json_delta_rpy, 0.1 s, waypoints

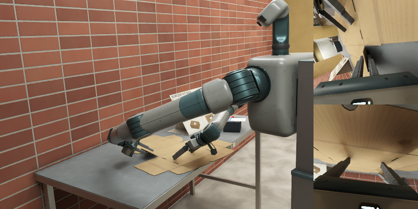R 587 33 19, 79 1 -61, -1 100 0, 120. L 738 149 27, 1 -83 -56, 10 56 -82, 17. Base. Camera -583 1151 624, 76 -62 -20, -64 -77 -6

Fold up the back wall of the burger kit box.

{"right": {"position": {"x": -0.5, "y": -2.1, "z": -14.0}, "rotation": {"roll": 0.2, "pitch": 1.8, "yaw": 0.7}}, "left": {"position": {"x": -4.4, "y": 1.0, "z": 8.0}, "rotation": {"roll": -5.0, "pitch": -8.7, "yaw": -5.9}, "grip": 0.14}, "base": {"forward": 0.0, "left": 0.7, "turn_left": 0.0}}
